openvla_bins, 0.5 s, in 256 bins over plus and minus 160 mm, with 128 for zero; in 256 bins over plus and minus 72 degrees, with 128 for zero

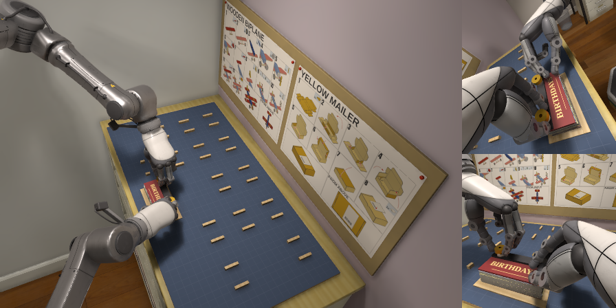R -196 148 977, -15 9 98, 88 -44 17, 4, tips 17 40 135, 25 60 136, 7 60 136, -11 43 72. L -209 68 1045, -7 70 71, -62 -59 52, 18, tips 16 -34 134, 26 -68 136, 7 -68 135, -11 -45 65. Base. Camera 868, 7 -71 -70

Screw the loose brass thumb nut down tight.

128 128 128 128 128 128 13 128 128 128 128 128 128 128 128 128 128 128 128 129 128 127 121 199 198 6 128 128 128 128 129 127 128 128 128 128 128 128 128 128 128
